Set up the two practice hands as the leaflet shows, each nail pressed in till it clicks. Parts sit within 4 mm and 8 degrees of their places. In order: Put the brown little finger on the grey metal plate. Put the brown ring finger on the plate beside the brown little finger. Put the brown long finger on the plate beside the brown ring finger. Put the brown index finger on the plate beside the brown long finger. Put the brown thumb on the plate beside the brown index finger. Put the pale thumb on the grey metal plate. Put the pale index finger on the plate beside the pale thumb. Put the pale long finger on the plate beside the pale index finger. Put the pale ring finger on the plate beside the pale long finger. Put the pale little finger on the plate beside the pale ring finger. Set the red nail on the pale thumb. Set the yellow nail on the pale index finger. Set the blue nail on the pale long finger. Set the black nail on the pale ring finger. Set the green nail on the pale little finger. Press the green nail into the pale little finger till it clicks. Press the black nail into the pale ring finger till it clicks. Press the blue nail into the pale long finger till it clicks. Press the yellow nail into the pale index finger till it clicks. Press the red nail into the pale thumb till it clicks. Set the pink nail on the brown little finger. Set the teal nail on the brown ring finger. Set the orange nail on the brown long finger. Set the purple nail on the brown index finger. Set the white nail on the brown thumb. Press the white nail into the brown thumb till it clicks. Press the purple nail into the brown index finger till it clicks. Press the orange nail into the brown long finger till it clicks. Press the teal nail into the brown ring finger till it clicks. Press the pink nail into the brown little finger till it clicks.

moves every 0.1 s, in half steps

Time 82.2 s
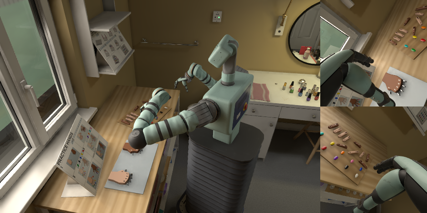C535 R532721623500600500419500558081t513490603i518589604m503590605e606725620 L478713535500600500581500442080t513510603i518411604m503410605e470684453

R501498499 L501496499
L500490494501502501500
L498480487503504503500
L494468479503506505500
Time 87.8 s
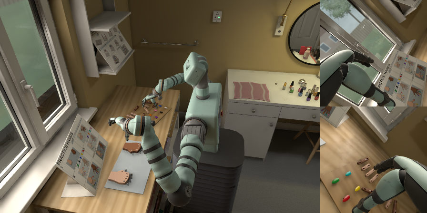C535 R473740595500600500403500525081t513490603i518589604m503590605e546709647 L450669449468591527570542442080t513510603i518411604m503410605e513692388

B508504521
hold
hold
hold
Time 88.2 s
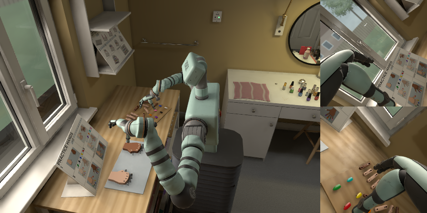C535 R471740593500600500403500523081t513490603i518589604m503590605e539709646 L452668447467591526571542444080t513510603i518411604m503410605e515692385

R500498500
hold
hold
hold
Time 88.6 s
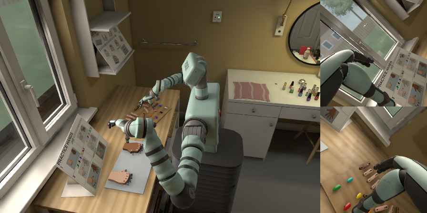C535 R470740593500600500403500523081t513490603i518589604m503590605e539709646 L451669446467591526571542444080t513510603i518411604m503410605e515692385

hold
R501506511500498500500t500502501i500498501m500498500
R496518520500494500500t500507501i500493501m500492500
R491530532500490500500t500511501i500489501m500488500
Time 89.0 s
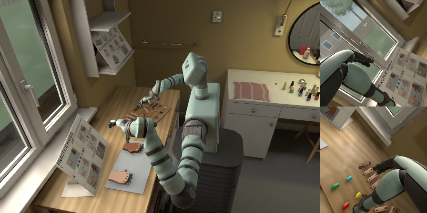C535 R470743596501600500402500520077t513494604i518584606m503585605e542710646 L451668447467591526571542444080t513510603i518411604m503410605e515692385

R487542542499488501500t500512500i500488500m500488500
R482554554499484501500t500512500i500489500m500488500
R481562563501482501500t500512500i500489500m500488500
R480566568501482501500t500514500i500488500m500488500
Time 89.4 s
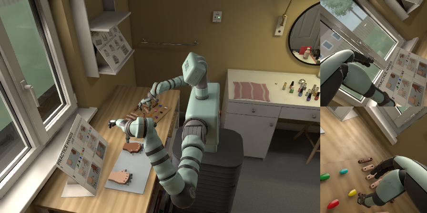C535 R465756609501600500400501507047t513509605i518569606m503569605e551714647 L451668447467591526571542444080t513510603i518411604m503410605e515692385

R480566565499482501500t500504500i500496500m500495500
R482556556499484501500t500511498i500495499m500497499
R486546546501486501500t500501500i500497500m500498500
R489534533501490501500t500503500i500496500m500496500
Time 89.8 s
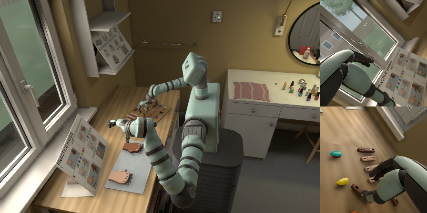C535 R461768621501600500400501495033t513517604i518563605m503564605e554717646 L451668447467591526571542444080t513510603i518411604m503410605e515692385

R493520523500494503500t501510498i500492498m500495499
R498508511t500501500i500499500m500498500
R502500504500498500500t500506499i500495499m500497499
Rt499496501i500503501m500500501
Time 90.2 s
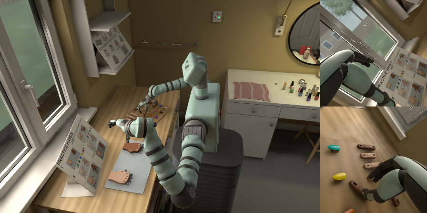C535 R460771623500600500400500493024t513522603i518558604m504560604e554717646 L451668447467591526571542444080t513510603i518411604m503410605e515692385

hold
Rt500496501
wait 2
R503496500
hold
R501496499
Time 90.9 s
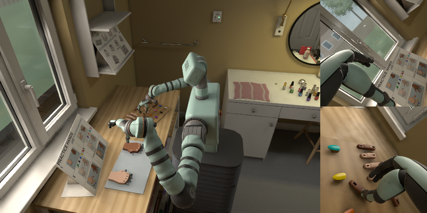C535 R460770623500600500400500493030t513518605i518561605m503561605e554717646 L451668447467591526571542444080t513510603i518411604m503410605e515692385

hold
hold
R503508500500502500500t500502500m500499500
R503520500500504500500t500508499i500496499m500497499
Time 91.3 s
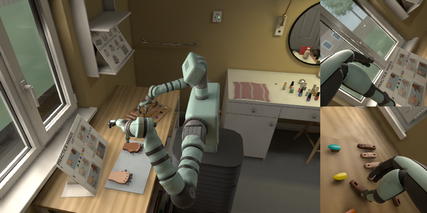C535 R460772623500600500400500494028t513519604i518561605m504560605e554718645 L451668447467591526571542444080t513510603i518411604m503410605e515692385

R503530500500504500500t500502500i500498500m500498500
R501536499t500505499i500497499m500498499
R501532501501502501500t501510497i500493499m500496499
R503522500t500498500i500500501m500499500
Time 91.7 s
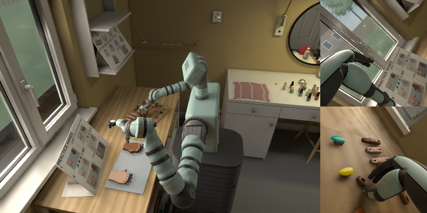C535 R460779623500600500400500496015t513528603i518555604m504556604e554722643 L451668447467591526571542444080t513510603i518411604m503410605e515692385

R503510500m500501501
Ri500503501
hold
hold
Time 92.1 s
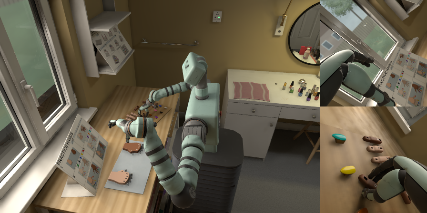C535 R460781623500600500400500496024t513521604i518558606m504558605e554723643 L451668447467591526571542444080t513510603i518411604m503410605e515692385

R500496500499498499500
R499496501499496499500
hold
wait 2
Rt500504501i500494500m500495500
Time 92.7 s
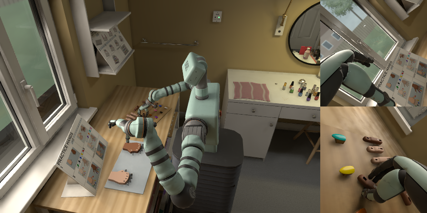C535 R460780623500600500400500494024t513521604i518558606m504558605e553723643 L451668447467591526571542444080t513510603i518411604m503410605e515692385

hold
Rt500505500i500494500m500494500
Rt500506500i500494500m500494500
Rt500506500i500494500m500494500
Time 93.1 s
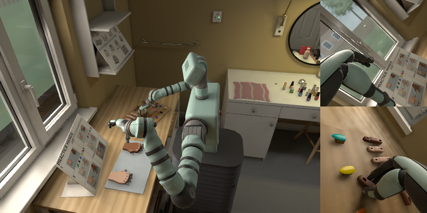C535 R460780623500600500400500494013t513525605i518551606m504552606e553723643 L451668447467591526571542444080t513510603i518411604m503410605e515692385

Rt500501499i500498499m500499499
Rt500506498i500496498m500499499
Rt501511496i500494497m500498498
Rt501513496i499493497m500496498
